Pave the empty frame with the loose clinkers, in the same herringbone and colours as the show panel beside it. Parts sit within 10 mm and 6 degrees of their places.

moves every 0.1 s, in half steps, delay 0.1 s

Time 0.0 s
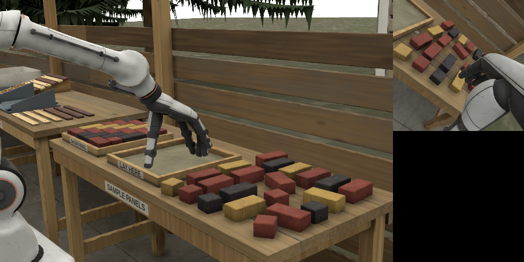C514 R479601578500600500576500565136t521485675i530648677m506649678r482650673l460647646e370507504

hold
Ri499500500m500498500
Ri497500500m500473498r500485502l500497502
Ri494500500m501437479r501441491l502469509
Ri493500499m502422446r502416458l509424494
Rm503444439r503428424l511413455
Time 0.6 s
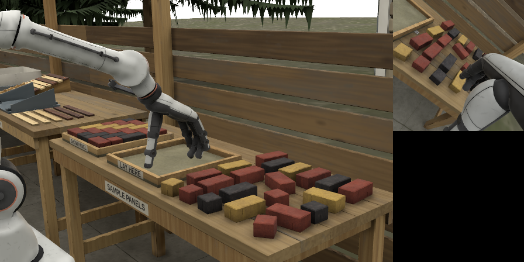C514 R479601578500600500576500565119t521485675i525648677m506601667r483609671l461627653e370507504

Rm502476456r501467433l506445432
Rr501494464l502484451
R500500500m500498491l501501481
Rm500500493r501500497l501502495
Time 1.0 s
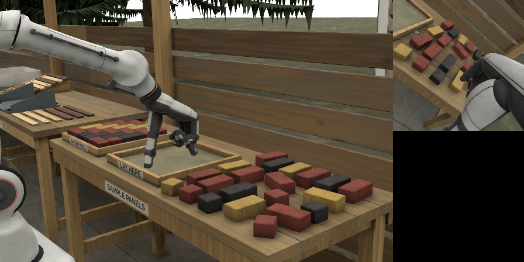C514 R479601578500600500576500565097t521484675i522643678m509562612r485557596l469555590e370507504

Rl500501495 B502502500
Rl500501496 B508506499
B517512497
R501500502l501500499 B526518496
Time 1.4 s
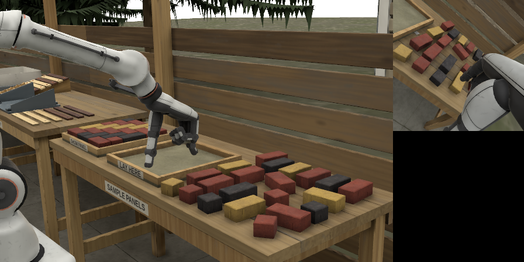C514 R479601580500600501576499565097t521484675i522643678m509562605r486557593l469556586e370507505

B534524495
B540529494
B545533492
B550535492
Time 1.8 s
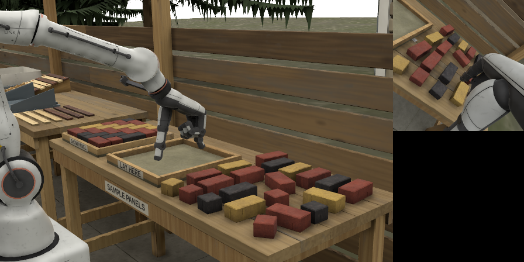C514 R485601597500600501577499563097t521484675i522643678m509562605r486557593l470556585e375507522

B553537492
B555539491
B555540491
B555539491
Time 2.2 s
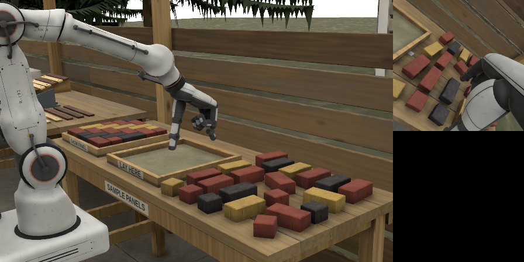C514 R495601621500600500579500561097t521484675i522643678m509562605r486557593l470556585e382507548

B553538492
B549534492
B544532493
B538527494
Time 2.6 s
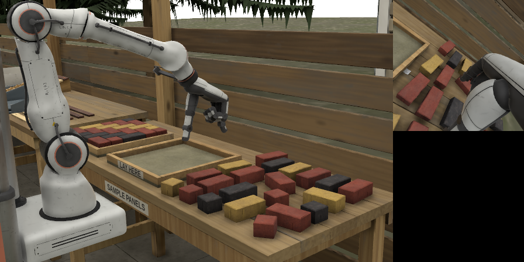C514 R505601645500600500580500559097t521484675i522643678m509562605r486557593l470556585e390507575

B530522495
B523516496
B515511497
B506504499
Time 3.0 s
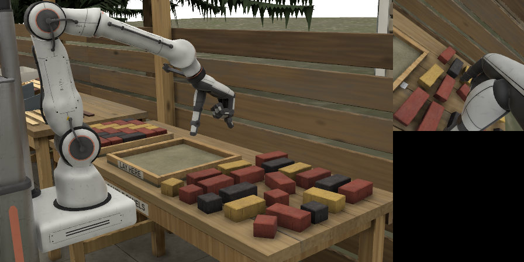C514 R510601658500600500581500558097t521484675i522643678m509562605r486557593l470556585e395507592

hold
hold
hold
hold
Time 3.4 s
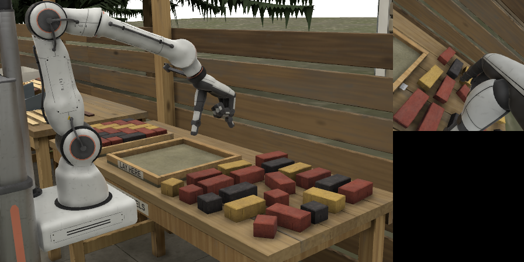C514 R510601658500600500581500558097t521484675i522643678m509562605r486557593l470556585e396507593

R486498512500498500500t500502501i499500500
R470498523t500507501i499494500
R448498541500494500500t500511501i500490500
R434496556500492500500t500514501i500489500
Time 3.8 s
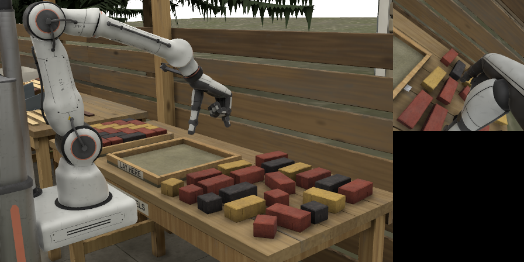C514 R506601662500600500581500559091t521488676i521639679m509562605r486557593l470556585e395507592

R425496564500492500500i500490500
R422496567500490500500i500489500
R419498566501488502500t500503498i500490500
R419496569501488502500t500508499i500490499
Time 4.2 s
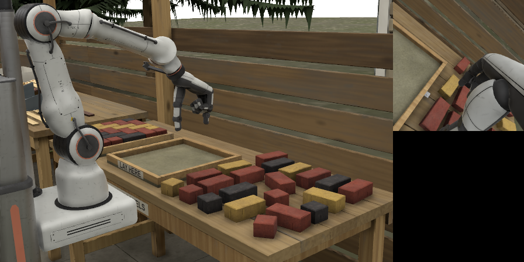C514 R490600676501600499576499565071t522501677i521624678m509562605r486557593l470556585e393508586

R422496567501490502500t500511500i500489500
R420496568502488503500t500512500i500488500
R422496567502488503500t500512500i500495500
R422496569501488502500t500511500i500495500
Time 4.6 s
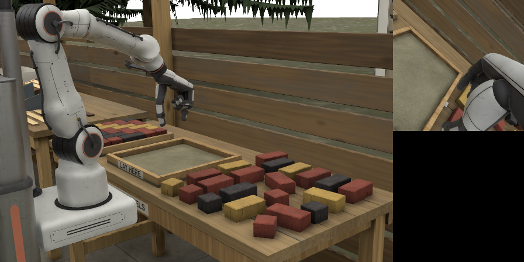C514 R473599691501600500571500571052t522513677i521611678m509562605r486557593l470556585e396509581

R420496570501488502500t500510500
R422498567502488503500t500506500i501490499m500500499r500500499l500500498
R422498567502488503500t500499500i500499500m501500500r500500501l500500499
R420496568502488503500t499500500i499500500m500500501r500500501
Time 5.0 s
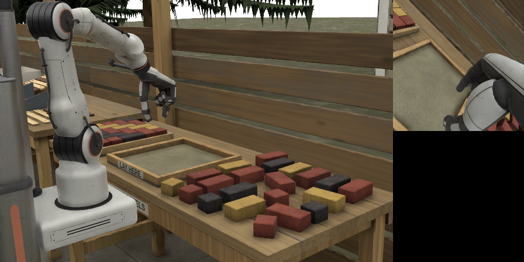C514 R456599707501600499564500577038t522524677i522604678m509562605r486557593l470556584e402508583

R422496567502488503500t499502500i499504500m500500501l500500501
R422496567501486502500t500503500i500502500
R420496568501486502500i500501500
R420496568501488502500l501500500
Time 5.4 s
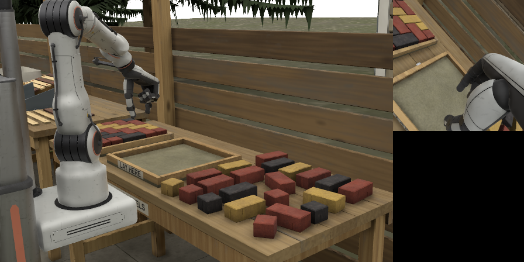C514 R438598722501600499557500582039t521525677i521607678m509562606r486557594l469556585e407506591

R422498567502490503500
R422496569502488503500
R422496567501488502500
R422496567501488502500
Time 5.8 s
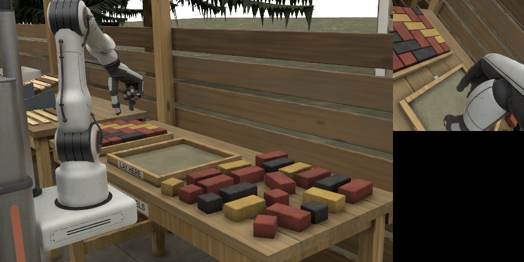C514 R421597737501600499549500587038t521525677i521608678m509562606r486557594l470556585e409506604

R424496565502490503500
R425496564502490503500
R434496559501492502500
R444496549501494502500
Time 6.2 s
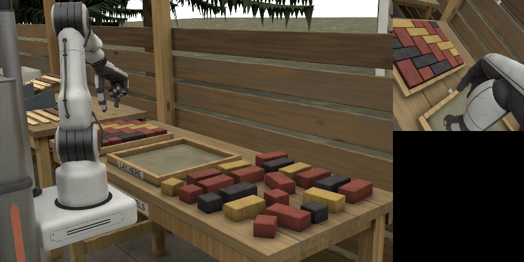C514 R404597752501600499543500590038t521525677i521608678m509562606r486557594l470556585e407508618

R461496532504496502500
R478496520504496502500
R490496510
hold
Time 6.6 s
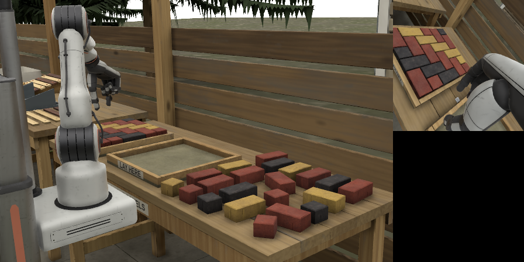C514 R397597759500600500540500592038t521525677i521608678m509562606r486557594l470556585e404510625

hold
R502500496500500500500
hold
hold
R502506499e500508503
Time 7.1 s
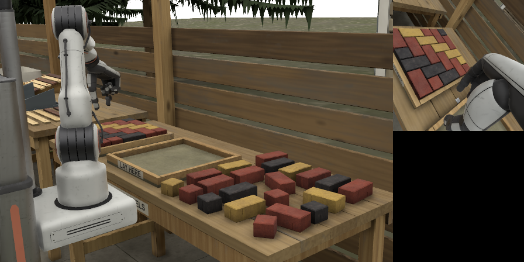C514 R397597759500600500540500592038t521525677i521608678m509562606r486557594l470556585e404510626

R502520499e500522503
R500536497e500536503
R500546497e500542503
R500548497e500542503
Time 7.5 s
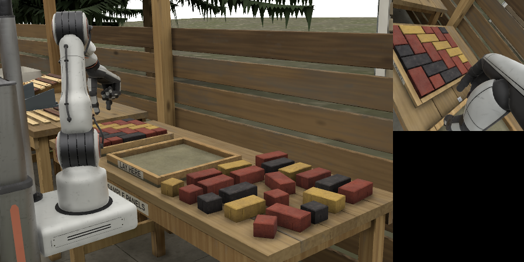C514 R397603759500600500540500592038t521525677i521608678m509562606r486557594l470556585e404514626

R502542499e500540503
R500538497e498540501
R500536497e500540500
R500538497e500542500
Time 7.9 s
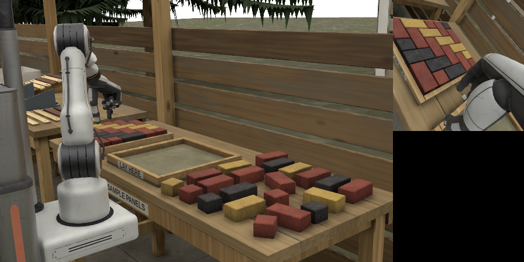C514 R397612759500600500540500592038t521525677i521608678m509562606r486557594l470556585e404523626

R502540499e500544503
R502538499e500542503
R500536497e500540500
R500532497e500540500
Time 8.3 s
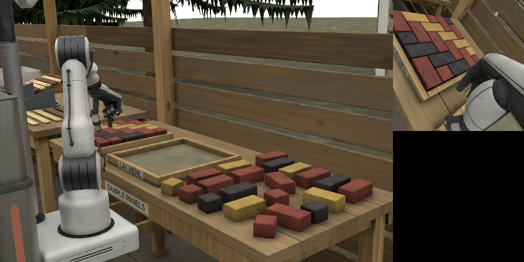C514 R397621759500600500540500592038t521525677i521608678m509562606r486557594l470556585e404532626

R499520498e500536500
hold
hold
hold
